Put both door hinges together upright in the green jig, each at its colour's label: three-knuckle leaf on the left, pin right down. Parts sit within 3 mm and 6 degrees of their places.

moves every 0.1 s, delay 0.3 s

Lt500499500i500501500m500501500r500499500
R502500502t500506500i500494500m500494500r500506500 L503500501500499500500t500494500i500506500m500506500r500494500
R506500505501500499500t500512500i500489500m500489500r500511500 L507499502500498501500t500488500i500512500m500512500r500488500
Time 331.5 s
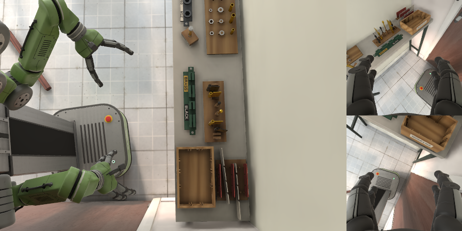C582 R452763237528596505544492411126t518426647i518574647m482574647r482426647e367738222 L448755328556568453430509429126t518574647i518426647m482426647r482574647e368745306

R514501512502501497500t500511500i500489500m500489500r500511500 L515498504499496502500t500489500i500512500m500512500r500488500
R522501519502502495500t500509499i500489499m500489499r500511499 L524497508499493502500t500491500i500511500m500511500r500489500
R529501524503502494500t500506500i500489500m500489500r500511500 L533497511499491502500t500494500i500511500m500511500r500489500
R534502529504502493500t500505500i500489500m500489500r500511500 L539497513499489503500t500495500i500511500m500511500r500489500
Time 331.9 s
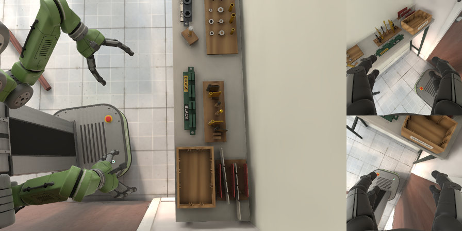C582 R455763240530595506543492410111t518437647i518564647m482564647r482436647e370739221 L451754329557569454432508427110t518563647i518437647m482437647r482563647e369746309

R537502531504502493500t500506500i500488500m500488500r500512500 L542496514500487503500t500495500i500511500m500511500r500489500
R537500532504503493500t500507500i500489500m500489500r500511500 L542495515500487502500t500493500i500511500m500511500r500489500
R537499532505503492500t500508500i500489500m500489500r500511500 L541495515500487501500t500492500i500511500m500511500r500489500
R536499531505503492500t500508500i500488500m500488500r500512500e529510511 L540495515500486501500t500491500i500512500m500512500r500488500e514502510
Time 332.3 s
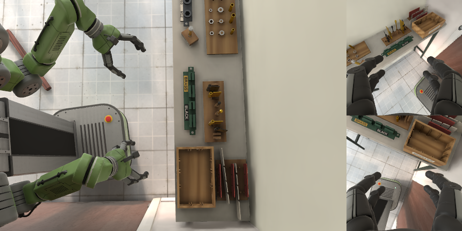C582 R470764251539592509540492409091t518444647i518551647m482551647r482449647e382743221 L467753334560571462444504417090t518556647i518450647m482450647r482550647e377749320

R536499531505503492500t500508500i500490500m500490500r500510500e516506507 L540495515500486501500t500491500i500510500m500510500r500490500e529502516
R536498532505503492500t500509500i500495500m500495500r500505500e528505514 L540494515500487501500t500491500i500505500m500505500r500495500e521503511
R536498531505503493500t500509500i500497500m500497500r500503500e517505509 L540494516499486501500t500492500i500503500m500503500r500497500e533499514
R537497532505503493500t500506500e527503517 L539494516499486502500t500499500e520499508
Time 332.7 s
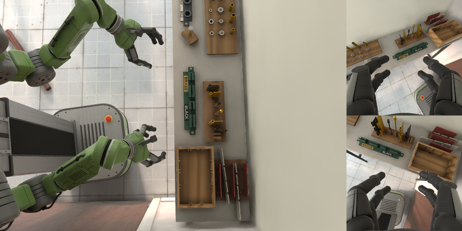C582 R486763265549586513534494406067t518454647i518537647m482537647r482463647e394745226 L485752341564572474460502408067t518546647i518463647m482463647r482537647e389749327

R534498530504503493500t500508499i500485497m500485497r500515497e517502510 L538494515500486501500t500492499i500515497m500515497r500485497e532495510
R532496528504503493500t500502500i500499500m500499500r500501500e523501516 L535494514500487501500t500497500i500501500m500501500r500499500e518498505
R526497522504502495500t500505499i500494499m500494499r500506499 L529495513500489500500t500495500
R520496518504501495500t500501500i500506501m500506501r500494501 L522495510500491501500
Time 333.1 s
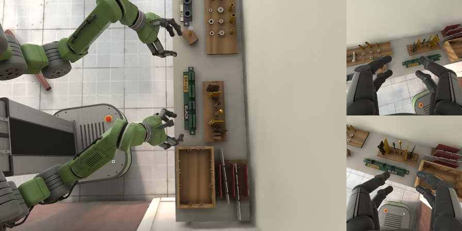C582 R502763279558580516529497404053t518463647i518532646m482532646r482468646e406746233 L503750348566574486479500402055t518539647i518468647m482468647r482532647e402747332

R513499512502501496500 L515496507500493500500i500497500m500497500r500503500
R508499507501501497500 L509498504501496500500
R504498503 L504499502501498500500
R501499501
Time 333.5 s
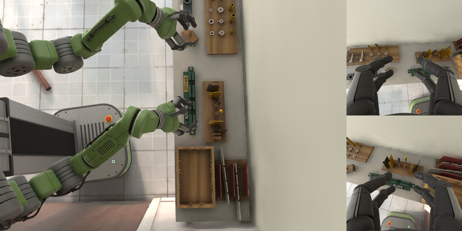C582 R512762287563575517527499404049t518467646i518531646m482531646r482469646e413746238 L514748353567574495493499400052t518534647i518467647m482467647r482533647e411744335

R499500500501500500500i500501500m500501500r500499500
hold
hold
Le502505500
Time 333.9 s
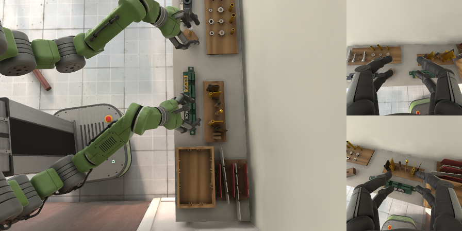C582 R514762289564574517526500404051t518466646i518533646m482533646r482467646e414746238 L515748354567574497495500400052t518534647i518466647m482466647r482534647e412743335

hold
R498499498
hold
hold
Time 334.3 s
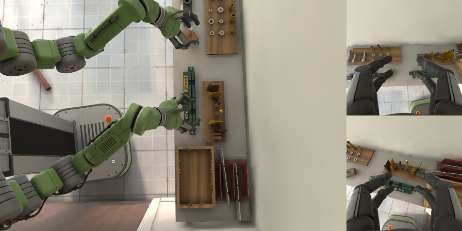C582 R514762288564574518526500404052t518466646i518534646m482534646r482466646e414746238 L515748354567574497495500400052t518534647i518466647m482466647r482534647e413744335

hold
R499502499e501499500 L499502499e502505501
R499508499 L499508499e502511501
R499517499e502520501 L499516499e501518500
R500523499e502528501 L499523499e500524500
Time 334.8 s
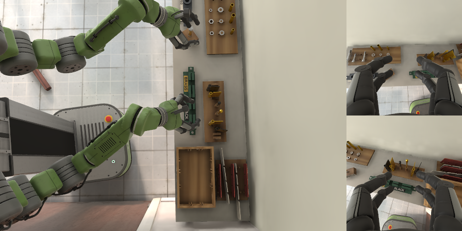C582 R513762288564574518526500404052t518466646i518534646m482534646r482466646e413746238 L515749354567574497495500400052t518534647i518466647m482466647r482534647e413745335

R500525500e501527501 L499526500e500526500
R499524500e500524500 L499524500e500524500
R499520499e501522501 L499520499e501522500
R499513499e501516501 L499512499e502516500
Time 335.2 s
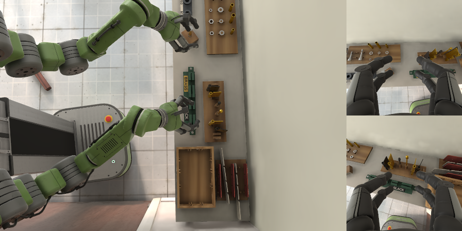C582 R513772288564574518526500404052t518466646i518534646m482534646r482466646e414755238 L515758354567574497495500400052t518534647i518466647m482466647r482534647e413754335

L499504499
hold
hold
hold
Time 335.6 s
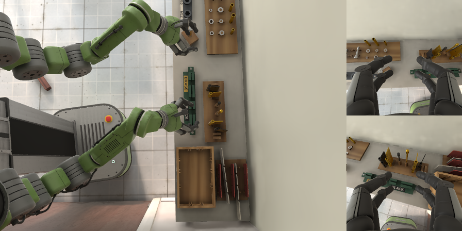C582 R513778288564574518526500404052t518466646i518534646m482534646r482466646e414762238 L515764354567574497495500400052t518534647i518466647m482466647r482534647e413761335

hold
R505500498500502499500t500503500i500496500m500496500r500504500 Lt500496500i500504500m500504500r500496500
R512500497500505497500t500509500i500491500m500491500r500509500 Lt500490500i500509500m500509500r500491500
R524500496501508496500t500511500i500488500m500488500r500512500 Lt500488500i500512500m500512500r500488500
R534500495501509495500t500511500i500488500m500488500r500512500 Lt500487500i500512500m500512500r500488500
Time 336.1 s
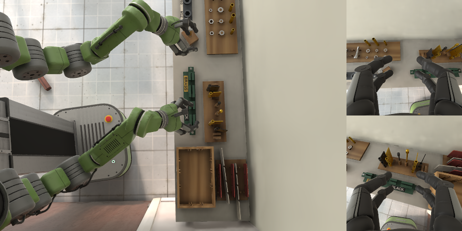C582 R514778288565574517525500403051t518467646i518533646m482533646r482467646e414762238 L515764354567574497495500400051t518533647i518467647m482467647r482533647e413761335

R540499494501509494500t500511500i500488500m500488500r500512500 Lt500489500i500512500m500512500r500488500
R539500494501509494500t500503499i500494498m500494498r500506498 Lt500494500i500505500m500505500r500495500
R534499494501509494500t500513495i500480492m500480492r500520492 Lt500496500i500505500m500505500r500495500
R526499495500509495500t500503500i500497500m500497500r500503500 Lt500496499i500504499m500504499r500496499
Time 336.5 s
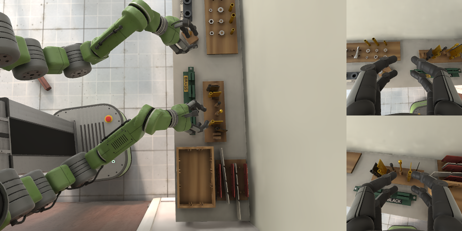C582 R528778286571569509513500401024t518480646i518520647m482520647r482480647e421760242 L515764354567574497495500400022t518518647i518480647m482480647r482520647e413761335

R514500497500506497500t500507498i500491497m500491497r500509497 Lt500492497i500511496m500511496r500489496
R505502499t500514494i500480491m500480491r500520491 Lt500498499i500502499m500502499r500498499
R500503499t500497502i500504502m500504502r500496502 Lt500502501i500499501m500499501r500501501
R499502499t500503500i500495499m500493498r500507498
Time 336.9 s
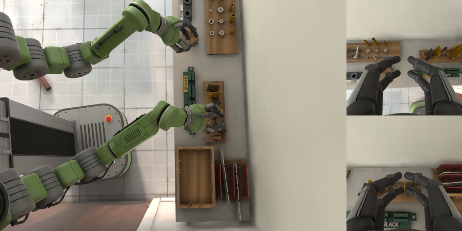C582 R540778284576565501501500400006t518488645i518510644m482510644r482490644e428758245 L516764354567574497495500400009t518512646i518487646m482487646r482513646e413761335

R499501499t500494504i500510505m500508504r500492504
Rt500496502
hold
Ri500504501
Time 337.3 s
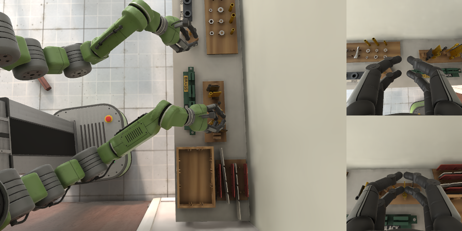C582 R540779284576565501501500400000t518490645i518506643m482507644r482493644e428758245 L515764354567574497495500400011t518513647i518486646m482486646r482514646e413761335

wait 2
L498499499
L498498498
hold
L499499499
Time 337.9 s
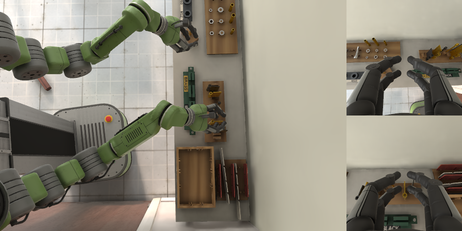C582 R540779284576565501501500400012t518486647i518514647m482514647r482486647e428758245 L515764354567574497495500400012t518514647i518486646m482486646r482514646e413761335

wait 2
R499504499501500499500
R499509499
R499515499
R500519499
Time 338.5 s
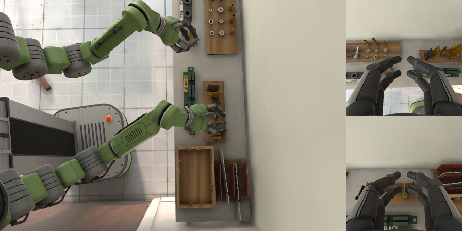C582 R541779284576564501501500400012t518486647i518514647m482514647r482486647e428758245 L515764353567574497495500400012t518514647i518486646m482486646r482514646e413761335

R499522499
R499521499
R499515499
R499509499
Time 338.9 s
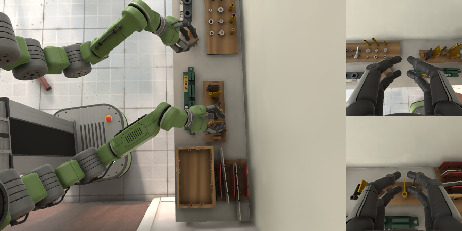C582 R541787284577564501501500400012t518486647i518514647m482514647r482486647e426759244 L515764353567574497495500400012t518514647i518486646m482486646r482514646e413761335

R499503500
R499501500
hold
Rt500503500i500497500m500497500r500503500
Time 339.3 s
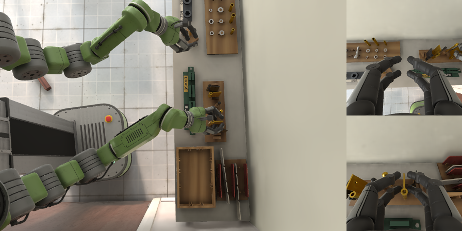C582 R541793284577564501501500400012t518486647i518514647m482514647r482486647e426760244 L515764353567574497495500400012t518514647i518486646m482486646r482514646e413761335

R499499499t500505500i500495500m500495500r500505500
Rt500505500i500495500m500495500r500505500
Rt500505500i500495500m500494500r500506500
Rt500505500i500495500m500494500r500506500
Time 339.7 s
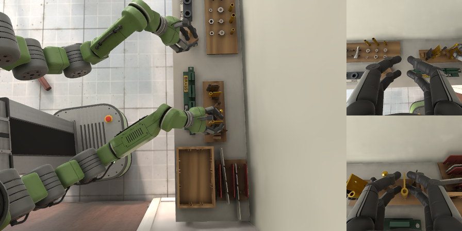C582 R541793284577564501501501400008t518488647i518512647m482512647r482488647e426760244 L515764353567574497495500400012t518514647i518486646m482486646r482514646e413761335

Rt500501499i500499499m500498499r500502499
Rt500511494i500483491m500482491r500517491
Rt500522486i500468478m500467478r500532478
R499498499t500529481i500459469m500459468r500541468
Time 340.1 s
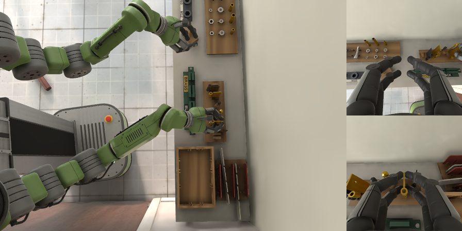C582 R541793284577564501501501400001t518492647i518509647m482508648r482492648e426760244 L515764353567574497495500400012t518514647i518486646m482486646r482514646e413761335

R499492499i500461471
R499486499r500539470
R499484499
R499487499
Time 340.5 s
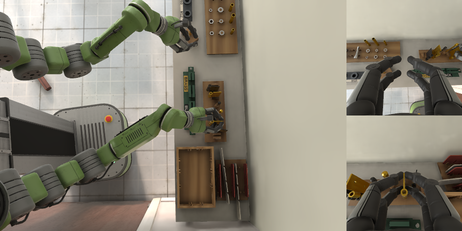C582 R541792284577564501501500400000t518494645i518506645m482506646r482494646e426760244 L515764353567574497495500400012t518514647i518486646m482486646r482514646e413761335

R499492500
hold
hold
hold
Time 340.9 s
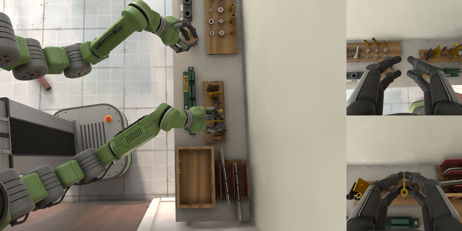C582 R541787284577564501501501400000t518494645i518506645m482506646r482494646e426759244 L515764353567574497495500400012t518514647i518486646m482486646r482514646e413761335

R499491499
R499481499
R499470499
R498462500500498500500
R497458503500491500500
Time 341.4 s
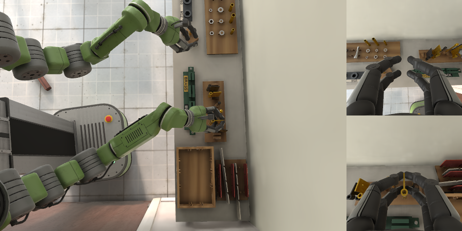C582 R541784284577564501501501400000t518494645i518506645m482506646r482494646e427759245 L515764353567574497495500400012t518514647i518486646m482486646r482514646e413761335

R496459506500485500500
R494467509500483500500
R492476513500482500500
R490488517500481500500
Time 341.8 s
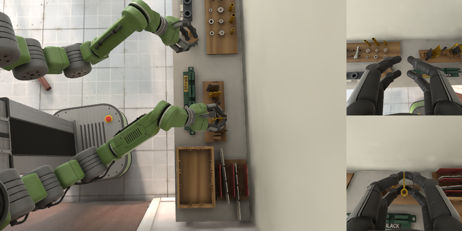C582 R540769285576564508510501400000t518494645i518506645m482506646r482494646e429756245 L515764354567574497495500400012t518514647i518486646m482486646r482514646e413761335

R489495520500481499500
R488499522500481500500
R488499522500481500500
R489499522500481500500
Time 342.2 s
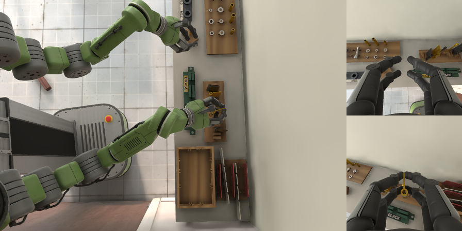C582 R536761292572564528536500407000t518494645i518506645m482506646r482494646e430755243 L515764353567574497495500400012t518514647i518486646m482486646r482514646e413761335

R489499522500481500500
R489499521501481500500
R489499521501481500500
R488500521500481500500
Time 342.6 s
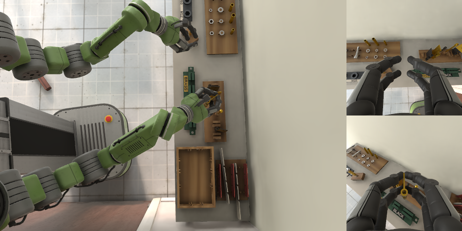C582 R532761303561564546561499421000t518494645i518506645m482506646r482494646e431754244 L515764353567574497495500400012t518514647i518486646m482486646r482514646e413761335

R488499522500481500500
R489499522500481500500e515495506 Le501499500
R489500522500481500500
R489509522500481500500
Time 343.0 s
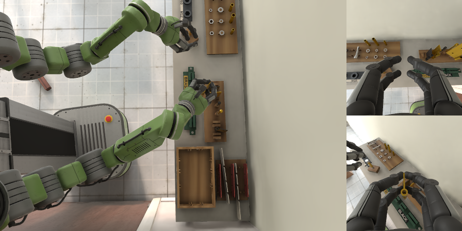C582 R527761313546564562580499441000t518494645i518506645m482506646r482494646e435752245 L515764353567574497495500400012t518514647i518486646m482486646r482514646e413761335

R489519522500481500500
R491527520500481500500
R492533516500481500500
R494535512500482500500
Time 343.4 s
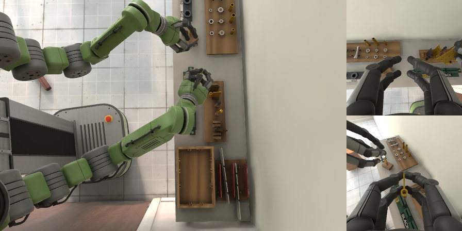C582 R522764323527564572594499466000t518494645i518506645m482506646r482494646e440750248 L515764353567574497495500400012t518514647i518486646m482486646r482514646e413760335

R496534508500484500500
R498529504500489500500
R498523500500495500500
R498515499
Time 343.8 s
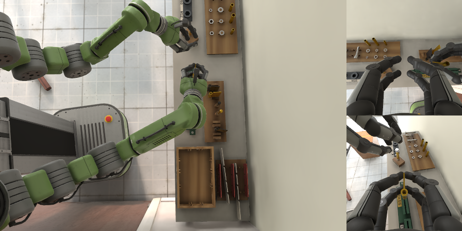C582 R519778331506564576600499493000t518494645i518506645m482506646r482494646e446747250 L515764354567574497495500400012t518514647i518486646m482486646r482514646e413760335

R498508499
R499502499
hold
hold
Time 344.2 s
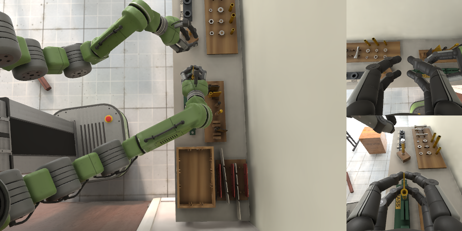C582 R518787331500564577600499500000t518494645i518506645m482506646r482494646e448747251 L515764354567574497495500400012t518514647i518486646m482486646r482514646e413760335

hold
R499499499
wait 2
R498500499
R497501499
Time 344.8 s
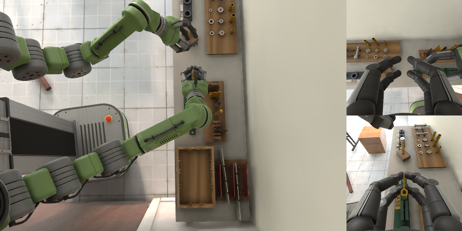C582 R518788331501564577600499500000t518494645i518506645m482506646r482494646e448747251 L515764354567574497495500400012t518514647i518486646m482486646r482514646e413760335

hold
R499500499
R499502499
R499503498
R499503499
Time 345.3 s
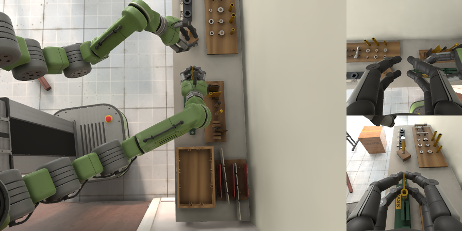C582 R518789331501564577600499500000t518494645i518506645m482506646r482494646e447747251 L515764353567574497495500400012t518514647i518486646m482486646r482514646e413760335

R499501499
R499500499
hold
hold
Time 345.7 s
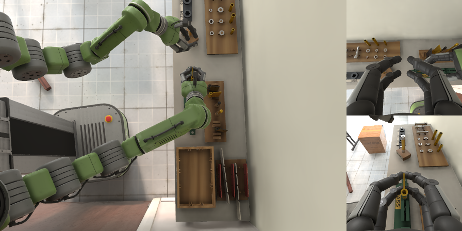C582 R518790331501564577600499500000t518494645i518506645m482506646r482494646e447747251 L515764354567574497495500400012t518514647i518486646m482486646r482514646e413760335

Rt500527482i500462473
hold
R499501499
R499503499
R499505499
R499505499
R498503500
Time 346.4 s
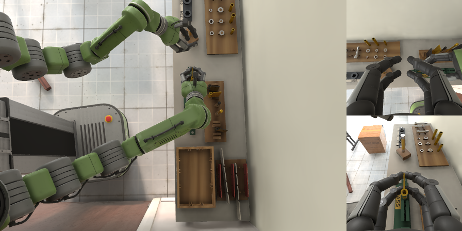C582 R518791331501564577600499500000t518494645i518506645m482506646r482494646e447747251 L515764354567574497495500400012t518514647i518486646m482486646r482514646e413760335

hold
hold
R499499499
hold
